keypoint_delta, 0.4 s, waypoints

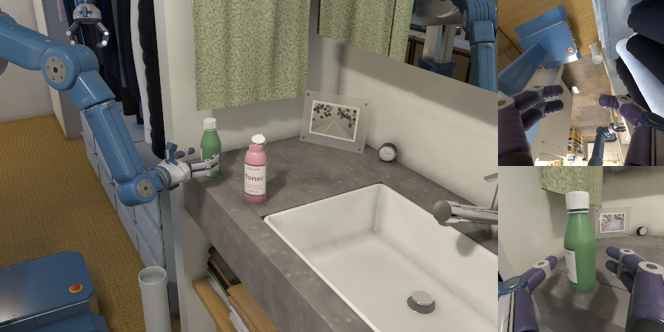R -125 572 1184, 59 0 81, 81 0 -59, 72, tips 0 -44 145, 12 45 146, -12 45 146. L -552 407 1695, 4 93 -37, 99 0 11, 46, tips 0 32 130, 12 -31 131, -12 -31 131. Camera 1495, 0 45 89, 100 0 0

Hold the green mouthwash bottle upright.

R518503526497500503504500497t500499500i500499500m500499500 L500500500495500499504500500t500500500i500500500m500500500
